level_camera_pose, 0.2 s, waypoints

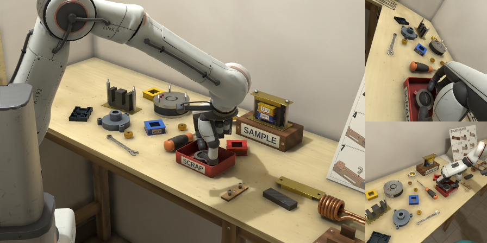R 65 779 1408, 1 100 1, -20 -1 98, 28, tips 23 33 155, 23 101 158, 9 64 89, -14 61 80, -31 59 72. Base. Camera 799, 0 43 90, 100 -1 0
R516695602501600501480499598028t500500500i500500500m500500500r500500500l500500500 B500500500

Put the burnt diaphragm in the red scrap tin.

R516695602501600501480499598013t501507498i501491497
